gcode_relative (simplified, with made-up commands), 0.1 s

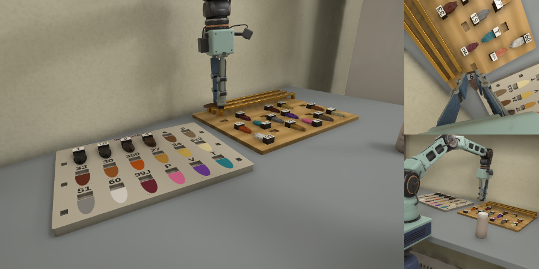R 685 -71 84, -2 -2 -100, -93 37 1, 23. Base. Camera 156 405 275, 73 -56 -40, -62 -78 -4

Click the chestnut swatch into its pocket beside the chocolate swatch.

G91 G1 X3.8 Y16.0 Z-0.3 A0.1 B0.1 C9.5 S0.1
